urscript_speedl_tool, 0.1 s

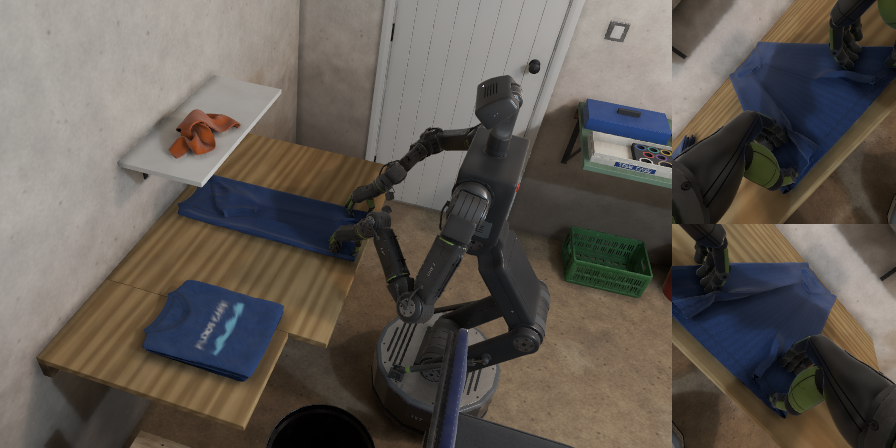R 181 1308 1588, -2 100 1, -100 -2 5, 40, tips 15 19 124, 21 74 125, 4 74 125, -12 75 122, -28 77 109. L 129 1308 1397, -2 100 1, 84 2 -54, 40, tips 15 -20 124, 21 -74 125, 5 -75 125, -13 -75 122, -28 -77 109. Base. Camera 1327, 5 65 76, 100 -7 0

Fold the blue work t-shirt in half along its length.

speedl(in_tool([0.000, 0.000, 0.000, 0.00, 0.00, 0.00]), a=5) # right
rq_move(164) # right
set_thumb([0.007, 0.047, -0.002]) # right
set_index([0.000, -0.046, 0.000]) # right
set_middle([0.000, -0.041, 0.002]) # right
set_ring([0.006, -0.046, 0.005]) # right
set_little([-0.001, -0.061, 0.000]) # right
speedl(in_tool([0.000, 0.000, 0.000, 0.00, 0.00, 0.00]), a=5) # left
rq_move(160) # left
set_thumb([0.000, -0.059, 0.000]) # left
set_index([0.003, 0.041, 0.000]) # left
set_middle([0.000, 0.050, 0.000]) # left
set_ring([-0.002, 0.049, -0.001]) # left
set_little([0.009, 0.060, 0.000]) # left
set_base([0.000, 0.000, 0.00])
